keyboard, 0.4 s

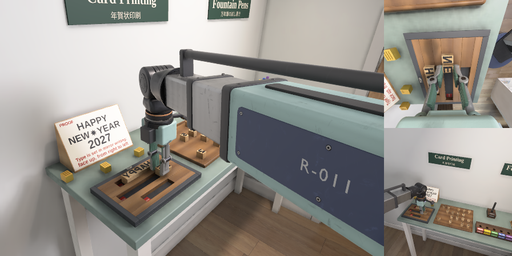R -66 395 563, 0 100 0, 78 0 -62, 23. Base. Camera 434, 2 44 90, 100 -5 0

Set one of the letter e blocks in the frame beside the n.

> d1 f3 w2 x23
